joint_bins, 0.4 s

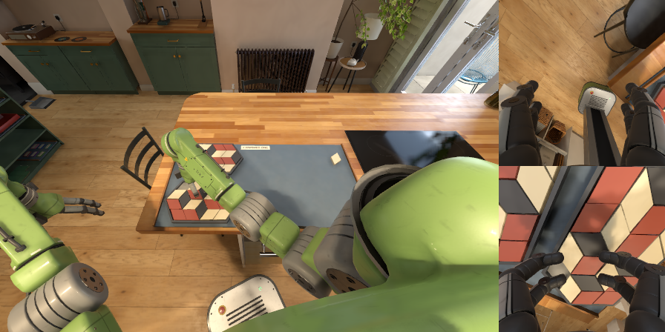R joints -23 11 53 45 127 139 -38, 543 4 62, 1 1 -100, -99 -14 -1, 46, tips 18 -31 131, 18 31 131, -18 31 131, -18 -31 131. L joints 23 1 82 33 69 -159 153, 508 382 153, 0 0 -100, 29 -96 0, 126, tips 18 74 147, 18 -74 147, -18 -74 147, -18 74 147. Torso joints 798. Base. Head -25 53. Camera 102 -30 707, 55 -25 -80, -42 -91 0

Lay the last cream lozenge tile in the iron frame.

164 81 168 141 120 139 67 93 128 128 128 128 128 128 128 128 128 128 128 128 128 128 128 128 128 128 128 255 128 128 128 128 128 128 128 128 128 128 128 128 128 128 128 128 128 128
